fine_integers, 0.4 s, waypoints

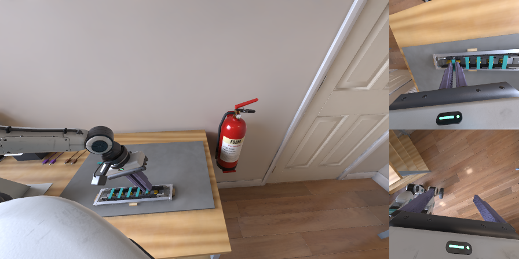R 340 -377 294, 0 0 -100, 0 -100 0, 128. L 294 354 63, 17 -22 -96, -58 77 -27, 9. Base. Head 31 37. Camera 144 45 560, 68 42 -60, 52 -85 0
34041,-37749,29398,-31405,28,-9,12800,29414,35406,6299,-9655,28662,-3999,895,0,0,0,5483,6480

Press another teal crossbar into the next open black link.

34065,-37747,29386,-31419,28,-6,12800,28969,35643,5849,-9555,28739,-3988,0,6,3,3,5475,6483
